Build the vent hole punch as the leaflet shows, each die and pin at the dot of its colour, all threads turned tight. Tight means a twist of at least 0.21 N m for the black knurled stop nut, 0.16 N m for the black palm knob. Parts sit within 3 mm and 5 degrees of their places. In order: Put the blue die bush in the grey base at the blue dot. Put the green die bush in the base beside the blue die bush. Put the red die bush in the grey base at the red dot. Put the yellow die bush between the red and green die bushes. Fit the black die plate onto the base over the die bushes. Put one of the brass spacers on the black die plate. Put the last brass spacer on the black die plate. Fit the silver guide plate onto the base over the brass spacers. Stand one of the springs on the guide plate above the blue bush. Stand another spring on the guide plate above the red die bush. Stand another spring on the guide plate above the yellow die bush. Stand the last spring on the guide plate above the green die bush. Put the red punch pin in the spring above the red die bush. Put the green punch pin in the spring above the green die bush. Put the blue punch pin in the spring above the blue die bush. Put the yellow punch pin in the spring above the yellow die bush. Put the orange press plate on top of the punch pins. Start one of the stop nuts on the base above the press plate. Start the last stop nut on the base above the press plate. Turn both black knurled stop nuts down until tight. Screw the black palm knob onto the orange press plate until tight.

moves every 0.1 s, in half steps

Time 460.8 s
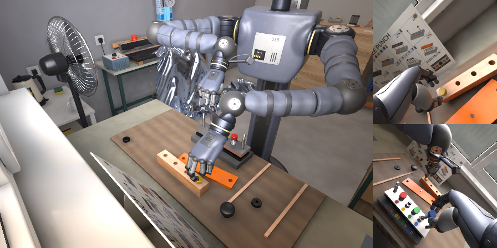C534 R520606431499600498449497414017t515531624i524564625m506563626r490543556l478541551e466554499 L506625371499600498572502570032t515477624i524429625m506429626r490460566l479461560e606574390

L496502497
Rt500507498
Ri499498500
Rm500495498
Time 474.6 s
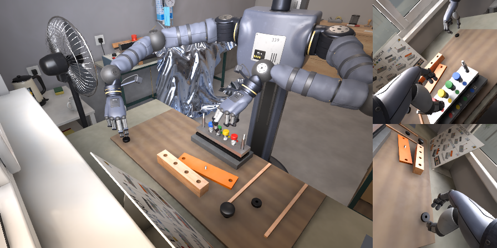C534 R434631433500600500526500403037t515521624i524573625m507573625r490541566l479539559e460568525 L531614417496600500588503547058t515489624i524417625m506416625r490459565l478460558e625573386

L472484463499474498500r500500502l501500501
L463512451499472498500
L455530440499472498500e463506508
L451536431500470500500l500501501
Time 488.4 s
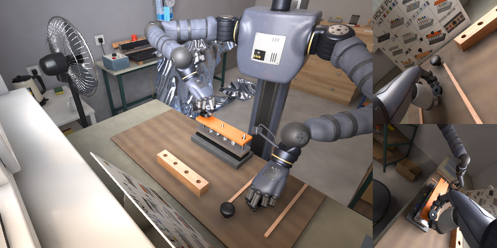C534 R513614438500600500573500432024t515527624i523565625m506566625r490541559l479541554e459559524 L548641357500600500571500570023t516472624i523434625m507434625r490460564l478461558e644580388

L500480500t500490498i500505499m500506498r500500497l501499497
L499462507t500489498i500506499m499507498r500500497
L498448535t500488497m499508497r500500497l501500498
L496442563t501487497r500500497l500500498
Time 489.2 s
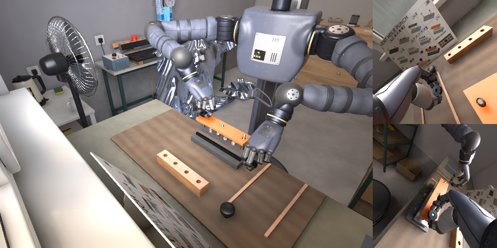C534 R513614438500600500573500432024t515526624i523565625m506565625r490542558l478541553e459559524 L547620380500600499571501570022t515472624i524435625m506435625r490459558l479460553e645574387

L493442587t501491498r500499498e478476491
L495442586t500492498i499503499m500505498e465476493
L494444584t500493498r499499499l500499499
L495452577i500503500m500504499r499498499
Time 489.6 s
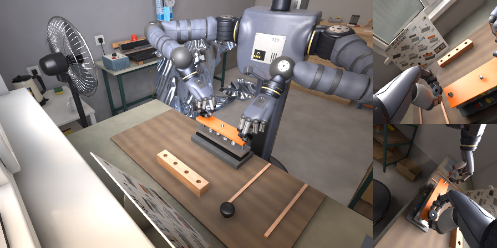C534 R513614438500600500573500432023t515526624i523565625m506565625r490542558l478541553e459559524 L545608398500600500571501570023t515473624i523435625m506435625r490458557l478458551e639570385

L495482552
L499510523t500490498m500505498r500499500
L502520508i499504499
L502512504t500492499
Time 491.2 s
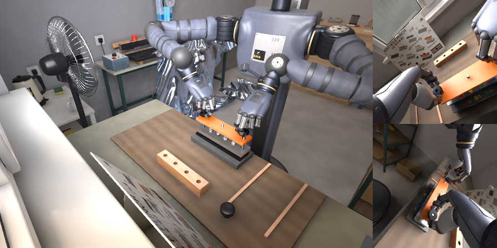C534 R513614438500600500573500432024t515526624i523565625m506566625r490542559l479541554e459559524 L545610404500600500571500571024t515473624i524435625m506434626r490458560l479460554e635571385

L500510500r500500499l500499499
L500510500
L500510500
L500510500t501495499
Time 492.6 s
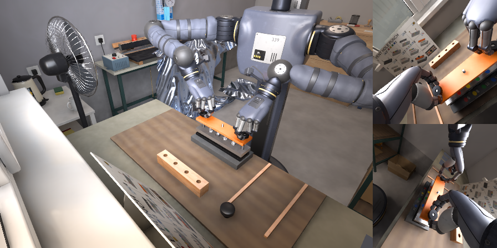C534 R513614438500600500559500419024t514527624i523565625m506566625r490542559l479541554e459558525 L545614404500600500583500556024t516474625i523435625m506435626r490458560l479460555e640572386

R498502501500578500500t502504499i500499499 L500502500500570500500
R498502501500582500500t502505499r500499500 L500502500502574499500t500494499
R497502499500584500500i500497499m500497499e502520474 L498502501503578501500e525482501
R499502498500588500500t502507498i499495499m500495498r500500499 L498502501501580502500t499493499i500502500l500500499
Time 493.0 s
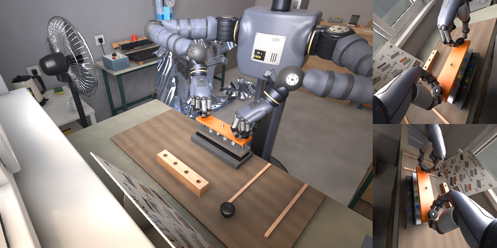C534 R513614438500600501504501400024t514528624i524566625m506567626r490541560l479541554e459559524 L545614404501600500600499506024t516474625i523435625m506435625r490458560l479460555e647568386

R499502498500592500500t502509498i499494499m500494498r500501498l500500499 L500502500500584500500t499494499
R497500499500598500500t502510498l500500498e520510408 L500502500500588500500
R498500501500604500500r500501498 L498502501500594500500t499495499i500501500
R498502501501608502500t501509498i499495499m500496499r500501498l500501498e539500385 L498502501500600500500t499496499m500502499l500500501
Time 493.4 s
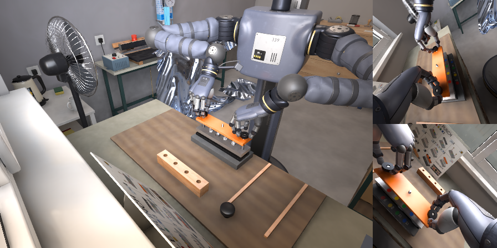C534 R513614438501600500438500421023t515528624i524565625m506566625r490542558l478541552e463562507 L545614404500600499584499446024t516474625i523435626m506435626r490458560l479460554e642569385

R498502501503610501500t501506498i499496499m500497499e547466386 L498502501502602499500t499497499r500500501
R498502501503610501500 L500502500502602499500t499498499i500500499r500501502l500500502
R499502503501610502500t501505499i499497499 L500502500500602500500t498497499m500501500l501500502
R499500503501594502500i499497499r500499501l501499501e553396432 L499502503499602498500t498495499i500501500m500502500e404490510
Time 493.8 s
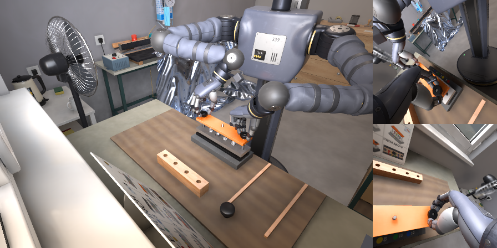C534 R513614438500600500401500490023t516528624i524566625m506566625r490543556l478542551e473559486 L545614404500600500525500403024t516474624i524434625m506435625r490459561l478460556e625571386

R499500503501552502500t500509498i499495499m500496499 L499502503499602498500t499491498i500504500m500504499l501500500
R499498503500518500500t500512497i499493498m500495498r499500500 L501498502500588500500t499486497i499506499m500506498r500499498l500500498e422484516
Rt501511497i499495499m500496499r500501499l500501499 L499500503499550498500t500488497r500500497
Lt500490498i499503499m500505498l500500498
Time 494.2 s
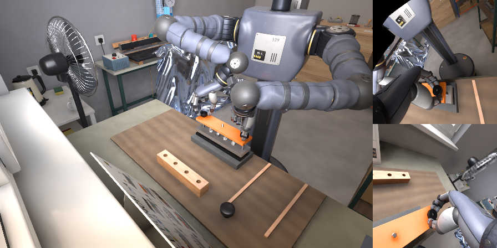C534 R513614438500600500401500513023t515527624i524565625m507565625r490543557l478541552e477546481 L545614404500600501468501405023t516473624i524435625m506436625r490459560l479460555e610568388

Lt499492498m500503499r500499497l500499498
Lt498493498i500502499l500499498
R499500503t500506499i500497499m500498499e499494503 L500500500t499496499m500502499r500500499l500500499
R502500504499496498500t500501500i500499500m500499500e503488501 L504500498500498500500t500499500i500501500m500501500r500501501l500501501
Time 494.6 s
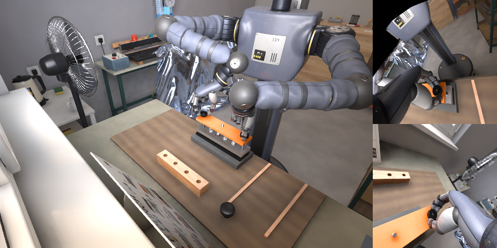C534 R513614438500600500401500513023t515527624i523565625m507565625r490543556l478542551e477545481 L545614404500600500467500406024t516474624i524435625m506435625r490458557l478459552e610568388

R502498504500490500500t500499500i500501500m500501500e498480505 L505498497500492500500t500501500i500499500m500499500
R502498504500480500500t500498500i500503500m500503500 L505498497500480500500t501502500i500497500m500498500
R501500502500458500500t499496500i499504500m500504500 L504500498498458501500t501504500i500496500m500497500r500500501
R500500500499424498500 L503500501498424501500i500496500m500497499e571504485
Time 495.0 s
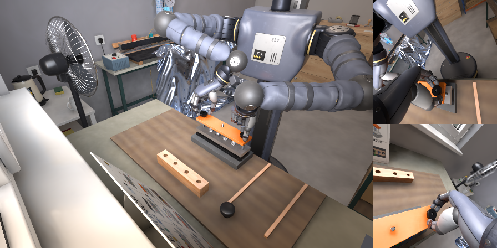C534 R513614439500600500400500497028t516524624i524568625m507568625r490543556l478542551e477542483 L545614404500600500483500402029t516476624i524432625m506432626r490459559l478460554e614569387

R498498501499398498500t500498500i500502500m500503500r500499502l500499501 L503500501500398500500t500502500m500497499
R499498503500388500500r500500503e450480594 L502500504500388500500i500498500m500497500r500500502l500500502
R498498501500388500500i501501500r500499504l501498505 L500500504500386500500
R500498500499392498500l500499503e456498611 L499498503500390500500t499500500r500500503e592484499
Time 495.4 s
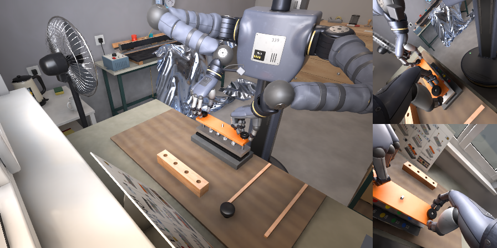C534 R513614439500600501431500428033t515523624i524570625m507571625r490542559l478541553e467539501 L546614404501600499557499418034t516478624i524429625m506429625r491459561l478460555e634569385

R500500500499396498500i500501500r500497504l501499506 L498498501501396502500r499500503l500500502
R499500498497404499500r500498504e477500591 L499498503499406503500r499500503
R497500499499412498500l501499504 L499500503501412502500r500500502
R499498498499420498500r500500502l500500502 L500500500501420502500r500500502l501500502
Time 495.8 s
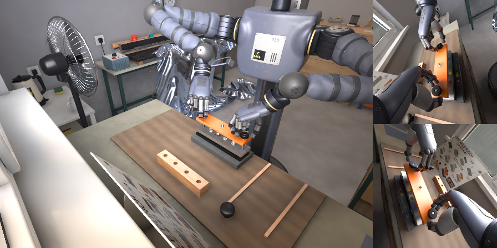C534 R513614439499600501495501400033t515523624i524571625m507571625r490540564l479539558e462539519 L545614404501600500597499474034t515478624i524429625m506429625r490460564l478460557e647565385

R498498496499430498500r500500502l500500501 L500500500500430500500r500500502
R498500496499438498500e504478512 L498500501500438500500
R498498496499442498500 L498500501500442500500l500500501
R498498496498442501500e493524504 L498500501500440500500l500501501
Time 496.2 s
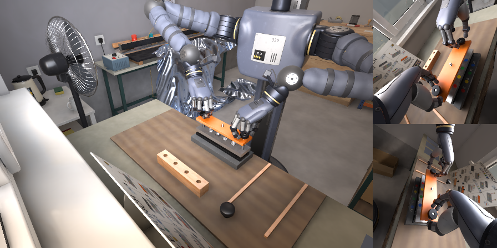C534 R513614438500600501541501409033t515522624i524571625m507571625r490540566l479539559e462535522 L545614404500600500598500521034t515478624i524429625m506429626r490459566l479460559e646565385

R499500498498440501500e486562503 L497498499500438500500
R498502501500436500500e487576493 L497498499500438500500
R500500500500434500500e493576481 L497500499500434500500
R502500499500418500500e499574462 L498500501500418500500
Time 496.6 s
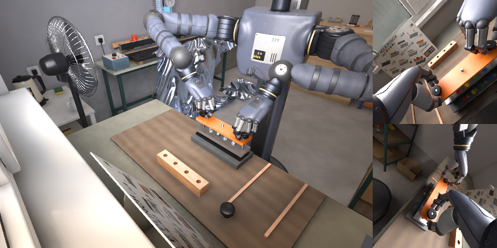C534 R512614438499600500577501436033t515522624i524571625m507571625r490540566l479539559e460549521 L545614404500600500578500563034t515478624i524429625m506429626r490460566l478461560e638566385

R502502499500398500500 L499502498500400500500
R502500499499388498500 L497502499499388498500e386504510
R502500499499386498500 L497502499501386497500e382464516
R502500499500386500500 L497500499501386497500e392428518
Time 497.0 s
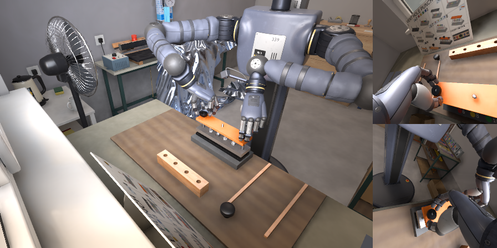C534 R513614438501600500600499509033t515522624i524571625m507571625r490540566l479539559e463557505 L544614404500600501512499599034t515478624i524429625m506429626r490460566l478461560e616565386

R503502501501388502500t500503500i500497500m500497500e523506441 L502498499499390498500t500497500i500503500m500504500e406424524
R502500499501412502500t500505500i500495500m500495500 L502498499499414498500t500495500i500505500m500505500e431442524
R501496497501444502500i500495500 L501496497499444498500m500506500e461462516
R502500499501474502500t499504500i500495500m500495500 L502500499502472499500t500496500i500505500m500505500e480474510
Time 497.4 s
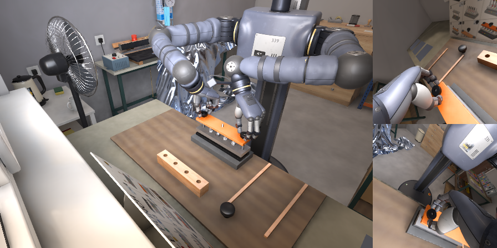C534 R513614437501600500575499566026t516526624i524568626m507567625r490540566l479539559e470558490 L544614404500600500451500587027t515474624i524433625m506432626r490460566l478461560e602553390

R501500502499496503500t499499500i500499500m500499500 L501500502502494499500t500499500i500501500m500501499
R498500501501514502500t500510497i499495498m499496498r500500499l500500499 L499500503500514500500t501489497i499504499m500505498r500500499l501500499e504474500
R498500501501530502500t502521493i499491497m499492496r500500497l500500497 L498500501500530500500t502479493i499509497m500510495r500500497l501500497e511456499
R498502501500562500500t503526491i498487496m499488495l501500497 L501500502500562500500t502474491i498512496m499513495e529444496
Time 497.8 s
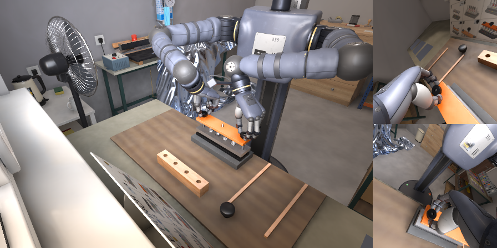C534 R513614437500600500580500560022t514528624i524566625m506565625r490540565l478539558e469558492 L544614404500600500457500590023t516472624i523435625m506434625r490460565l479461559e602547391

R498500501500594500500t504525492i498486496r500500497 L501500502500594500500t501477492r500500497
R499500503500610500500t505525492i498486496m500489496r500500497l501501498 L501498502500610500500t501477492m500513495r500500497l501499497
R499500503500614500500l500500498e465492602 L503498501500614500500t500477492
R499500503500616500500t506522492i498487496m500490496r500500497l500500498 L503498501500614500500t500478492i499510497r500500497
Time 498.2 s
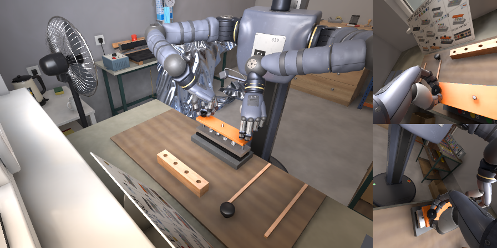C534 R513614437500600501600500491020t513529624i524566625m506564624r490540561l479540555e462558509 L544614404501600500530500595021t517471624i523436625m506434625r490460561l479460555e617541387

R499500503498614501500t506520494i498489497m500492497r500500497l500500498e483464588 L504498503501612502500t500479493i499509498m500512496r500499497l500500498
R499500503498598501500t506518494i498490497l500501498 L503498501501598502500t499480494m499511496l500500498
R500500504500582500500t505516495m500493497r500501498l500501498e496460545 L503498501501582502500t499481494i499508498r500499497l500500498
R500500504499574498500t505514496i498491498m500494498l500501498 L502500499500574500500t499484495i499508498m499511496l500499498
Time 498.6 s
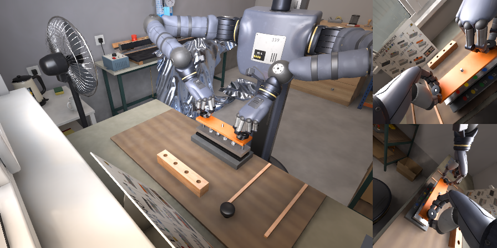C534 R512614438499600501569501427021t514529624i524566625m506564624r491540558l479541553e460551523 L545614404501600500585500552021t516471624i524436625m506434625r490459558l479460553e637542386

R502500504499570498500 L502500499500568500500t499485496i499507498m500510497r500499498
R502500504500564500500r499501499l500501499e504474503 L502500499503564501500t499486496e530486505
R504500503500562500500l500501499 L502500499503562501500i499506498m500509497r499499499l500499499
R504500503500562500500m500494498r499501499 L502500499500560500500t499486496r499499499
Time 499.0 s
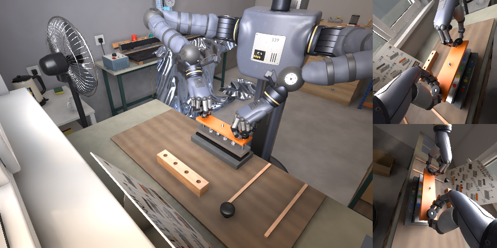C534 R512614438500600501527500404021t516529624i524567626m506564625r490541557l478542551e460546525 L545614404501600500600499506022t516472624i524436625m506434626r490458556l478459551e643539387

R504500503500562500500 L502500499500560500500t499488497i499504499m500508497e507518496
R504500503500562500500 L501500497500562500500t498491497i499503499m500507497e504552491
R505500502501562502500t503514496r500502499 L501500497501562502500r500499500e503572489
R505500502501568502500 L502500499500568500500t498489497e488584490
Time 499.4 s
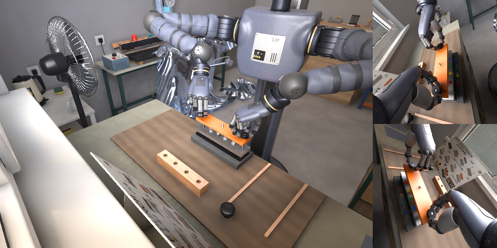C534 R512614438500600500482500402021t515529624i524567626m506564625r490542556l478542551e460547519 L545614404500600500593500463023t515473624i523435625m506434625r490457556l478458551e644548385

R505500502500584500500 L502500499500584500500t499485496i500506498m500508497
R505500502500598500500e528500398 L501500497500600500500t500479494i499509498m500511496
R504500500501608502500 L501500497500608500500t500478493i499510497m500512495
R504502500501612502500e552498383 L501500497500612500500t500478493
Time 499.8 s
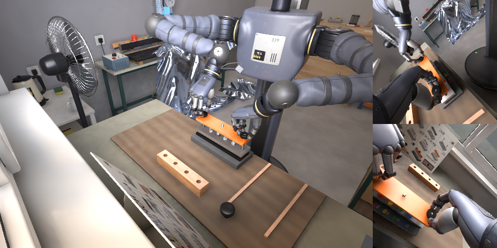C534 R513614439501600500424501435021t515529624i524567626m506564625r490543556l478542551e466548500 L546614404500600500549500413021t515472624i524436625m506434625r490457556l478458551e632559384

R504502500501614502500e560466394 L499500498500616500500t500479493
R504500498501608502500e567436411 L497500499500608500500t500480494i498508498m500512496
R503500496501582502500e555442440 L496498500500580500500t500481494i499507498m500511496
R502500495501550502500e536464465 L496498502499550498500
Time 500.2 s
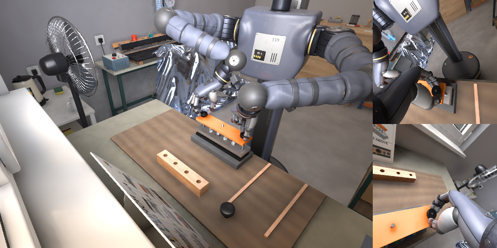C534 R513614439500600500400500502021t515529624i524566626m506564625r490543556l478542551e478539482 L546614403500600501478501402021t515472624i524436625m506434625r490457556l478458551e613560386

R500500496500524500500 L496500502497526499500t499482495i499507498m500510496
Lt499483495i499506498
Lt498484496i499505499m500509497
Lm500508497
Rt504510498i499493498m500496499 Lt499489497i499503499m500506498
